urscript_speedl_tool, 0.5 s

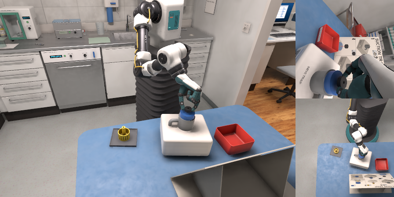R 172 429 589, -10 91 -41, 98 0 -22, 13, tips 16 28 124, 15 67 125, 6 45 63, -10 43 56, -22 42 51. Base. Camera 623, 1 55 84, 100 -2 0

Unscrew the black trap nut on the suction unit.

speedl(in_tool([0.000, -0.006, 0.000, -0.84, -0.21, -1.49]), a=5)
rq_move(255)
set_thumb([0.000, 0.000, 0.000])
set_index([0.000, 0.000, 0.000])
set_middle([0.000, 0.000, 0.000])
set_ring([0.000, 0.000, 0.000])
set_little([0.000, 0.000, 0.000])
set_base([0.000, 0.000, 0.000])
